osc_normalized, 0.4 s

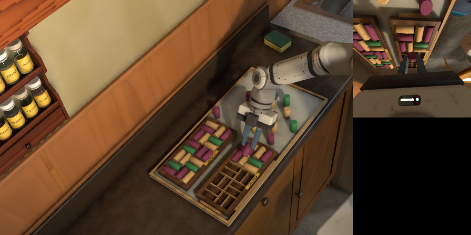R 464 138 1008, -7 45 -89, -96 -26 -6, 21. Base. Camera -170 787 2174, 56 -36 -74, -66 -74 -14

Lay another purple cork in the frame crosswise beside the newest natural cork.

[-0.244, 0.262, -0.144, 0.332, 0.182, -0.153, 0.73, 0.000, 0.000, 0.000]
